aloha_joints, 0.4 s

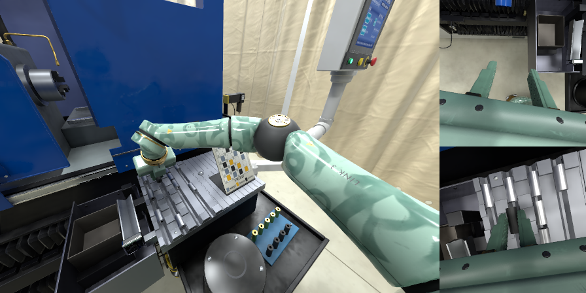R joints 118 6 -103 69 -120 77 -148, 696 10 202, 45 10 -89, 21 -98 0, 17. L joints 126 81 -59 135 152 -133 104, 410 338 378, 50 1 -87, 0 -100 -1, 50. Torso joints 166. Base. Head -23 29. Camera 233 -35 542, 81 -34 -48, -39 -92 0
[2.198, 1.422, -1.026, 2.359, 2.658, -2.329, 1.817, 0.45, 2.065, 0.104, -1.799, 1.196, -2.086, 1.351, -2.576, 0.15, 0.166, 0.000, 0.000, 0.000, -0.399, 0.499]

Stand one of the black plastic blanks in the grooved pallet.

[2.197, 1.423, -1.025, 2.359, 2.657, -2.327, 1.815, 0.45, 2.061, 0.103, -1.802, 1.181, -2.084, 1.344, -2.586, 0.00, 0.166, 0.000, 0.000, 0.000, -0.399, 0.499]
